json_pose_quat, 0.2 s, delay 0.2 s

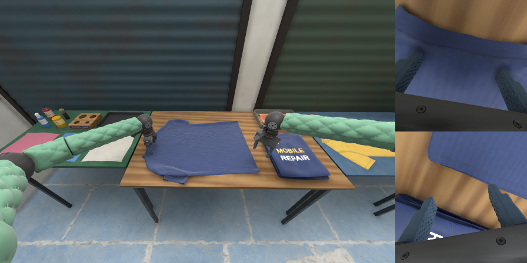R 660 -355 910, -1 1 -100, 77 64 0, 70. L 779 301 815, 0 0 -100, 100 8 0, 99. Base. Head 0 41. Camera 147 -1 1513, 75 0 -66, 0 -100 0
{"right": {"position": [0.660, -0.355, 0.910], "rotation": [0.004, -0.424, -0.906, -0.001], "gripper": 0.070}, "left": {"position": [0.779, 0.301, 0.815], "rotation": [0.000, -0.677, -0.736, 0.000], "gripper": 0.099}, "base": [0.000, 0.000, 0.000], "head": [0.002, 0.719]}

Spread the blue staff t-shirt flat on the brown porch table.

{"right": {"position": [0.659, -0.353, 0.910], "rotation": [-0.002, -0.414, -0.910, 0.001]}, "left": {"position": [0.778, 0.302, 0.816], "rotation": [0.001, -0.677, -0.736, 0.000]}, "head": [0.002, 0.718]}
